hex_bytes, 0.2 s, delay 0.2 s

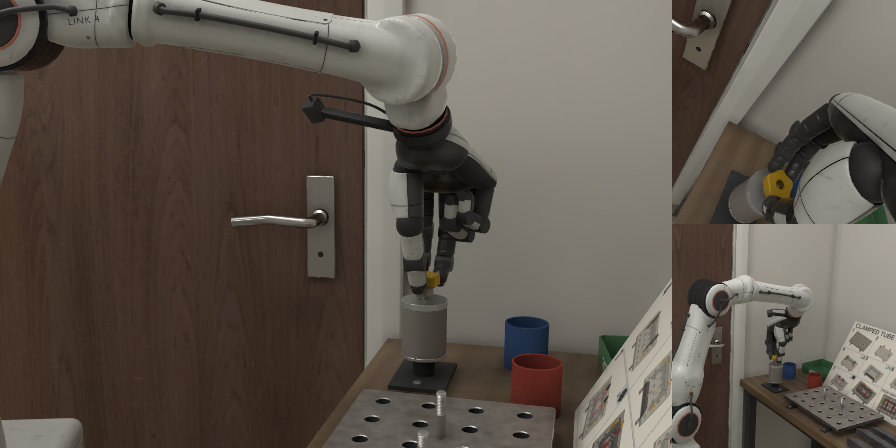R 107 253 1042, 0 100 0, 41 0 91, 25, tips 22 42 176, 34 88 178, 9 89 178, -14 60 79, -31 59 72. Camera 388, 0 18 98, 100 1 0

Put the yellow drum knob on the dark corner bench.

8048067FE7FD7FE406EC8800800800800800800800800800800800800800800800
